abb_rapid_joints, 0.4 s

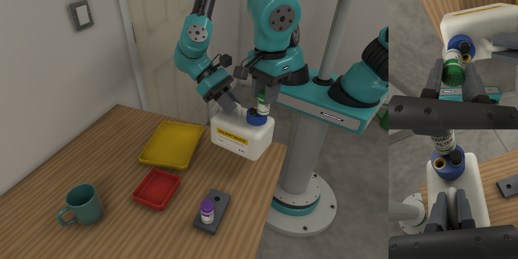R joints -12 39 91 41 55 -109, 608 -29 208, -8 79 -61, 99 11 1, 15. L joints -27 33 96 -20 62 24, 599 62 272, 0 0 -100, -25 -97 0, 31. Camera 1104 337 606, -54 -57 -62, -70 71 -6
T_ROB_R: MoveAbsJ [-11.6,38.8,91.4,40.7,55.5,-109.3], vmax, fine, tool0;
T_ROB_R: g_MoveTo 14.6;
T_ROB_L: MoveAbsJ [-27.4,33.1,96.2,-20.3,61.9,24.4], vmax, fine, tool0;
T_ROB_L: g_MoveTo 31.0;

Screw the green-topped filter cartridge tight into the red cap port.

T_ROB_R: MoveAbsJ [-11.4,38.8,91.4,41.4,55.6,-109.2], vmax, fine, tool0;
T_ROB_R: g_MoveTo 0.8;
T_ROB_L: MoveAbsJ [-27.4,33.1,96.3,-20.5,61.8,-23.5], vmax, fine, tool0;
T_ROB_L: g_MoveTo 25.1;
